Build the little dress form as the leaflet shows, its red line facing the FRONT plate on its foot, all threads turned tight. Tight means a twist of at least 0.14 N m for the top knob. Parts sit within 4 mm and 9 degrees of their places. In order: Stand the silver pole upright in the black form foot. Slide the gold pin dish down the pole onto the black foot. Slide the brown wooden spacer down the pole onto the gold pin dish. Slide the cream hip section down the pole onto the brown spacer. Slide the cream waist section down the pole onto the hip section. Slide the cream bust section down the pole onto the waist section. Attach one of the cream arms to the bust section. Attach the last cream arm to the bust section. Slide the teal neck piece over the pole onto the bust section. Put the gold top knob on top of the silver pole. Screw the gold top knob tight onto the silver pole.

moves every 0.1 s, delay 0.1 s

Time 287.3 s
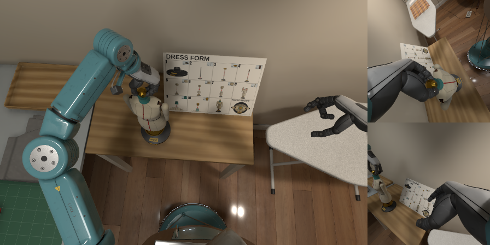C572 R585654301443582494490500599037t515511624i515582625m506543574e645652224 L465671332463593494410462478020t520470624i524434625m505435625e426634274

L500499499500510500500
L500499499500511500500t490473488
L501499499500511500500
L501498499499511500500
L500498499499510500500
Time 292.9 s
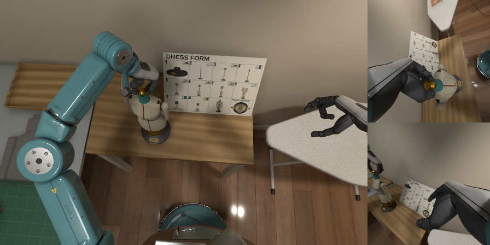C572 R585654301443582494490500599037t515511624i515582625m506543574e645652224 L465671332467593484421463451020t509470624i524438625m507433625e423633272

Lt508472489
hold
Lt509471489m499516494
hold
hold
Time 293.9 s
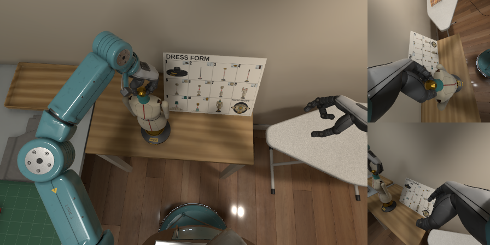C572 R585654301443582494490500599037t515511624i515582625m506543574e645652224 L465671332467593483421463452020t512471624i524437625m507434625e423633272

Lt502492498i499504499m500504499
Lt500501500i500499500m500499500
Lt500501500
Lt500502500i500498500m500498500
Lt500502500i500498500m500497500
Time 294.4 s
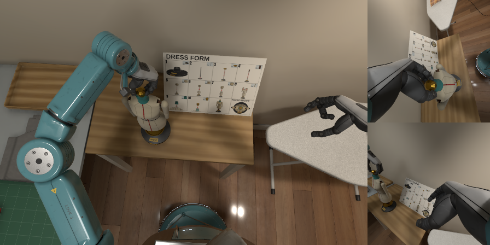C572 R585654301443582494490500599037t515511624i515582625m506543574e645652224 L465671331466593483421463452024t511473624i524435625m507433625e423633272

Lt501506500i500494500m500494500
Lt502507500i499492500m500492500
Lt503505500i499492500m500495500
Li500497500m500499500
Lm500502500
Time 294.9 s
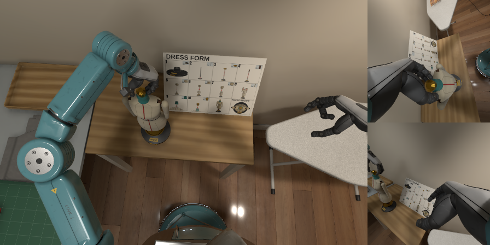C572 R585654301443582494490500599037t515511624i515582625m506543574e645652224 L465671332466593483421462452040t514480624i523426625m507425625e423633272

Lt501500500
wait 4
L500501500
hold
hold
hold
L500490500t500501500i500499500m500499500e504493499
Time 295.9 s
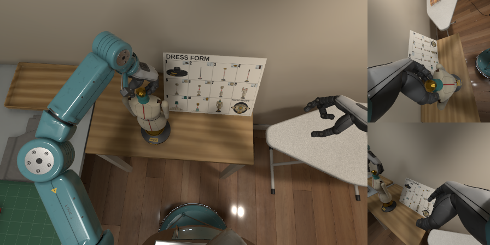C572 R585654301443582494490500599037t515511624i515582625m506543574e645652224 L465672332466593483421462452038t515480624i524427625m507427625e423633272

L500480500t500503500i500497500m500496500e508489499
L501472500e512487499
L500470498e511487498
L499471486
L498473472
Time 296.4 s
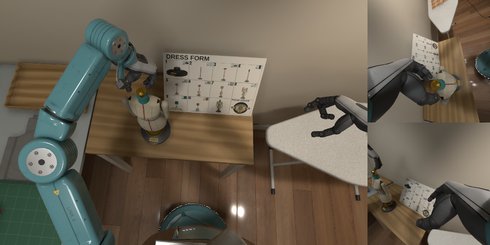C572 R585654301443582494490500599037t515511624i515582625m506543574e645653224 L465660331466593483421463452044t515482624i524424625m507423625e427628272

L496478458
L496482450e468490474
L496486446e468492472
L496488446e472495474
L497490451e476498477
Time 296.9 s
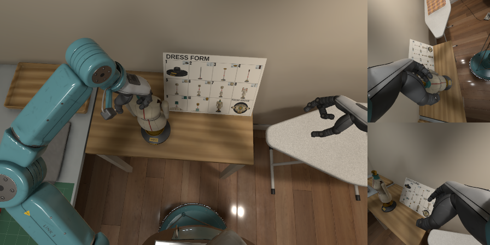C572 R585654301443582494490500599037t515511624i515582625m506543574e645652224 L463650307466593484421463452044t515483624i524424625m507423625e414623261

L497492458e481498480
L498495468
L499497478
L500498489
hold
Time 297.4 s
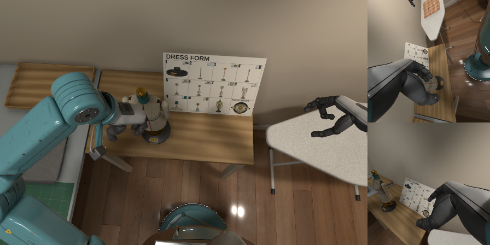C572 R585654301443582494490500599037t515511624i515582625m506543574e645652224 L462647290466593484421463452045t515483624i524424625m507423625e405622251

hold
hold
hold
hold
hold
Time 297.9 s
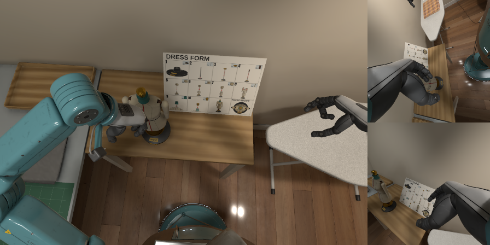C572 R585654301443582494490500599037t515511624i515582625m506543574e645652224 L462646289466593483421462452045t515483624i524424625m507423625e405622251

hold
hold
hold
hold
hold
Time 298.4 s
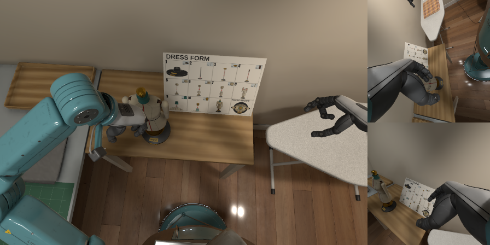C572 R585654301443582494490500599037t515511624i515582625m506543574e645652224 L462646289466593483421462452045t515483624i524424625m507423625e405622251

done
